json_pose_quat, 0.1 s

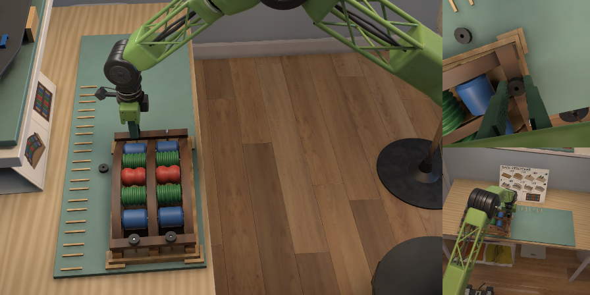R 1009 -30 858, 0 0 -100, 17 -99 0, 24. Base. Camera 646 1050 2001, 8 -68 -73, -99 -13 1
{"arm": {"position": [1.009, -0.030, 0.858], "rotation": [0.001, -0.997, -0.083, 0.001], "gripper": 0.024}, "base": [0.000, 0.000, 0.000]}

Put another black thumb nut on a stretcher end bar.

{"arm": {"position": [1.008, -0.032, 0.859], "rotation": [-0.005, -0.997, -0.081, 0.001], "gripper": 0.015}}
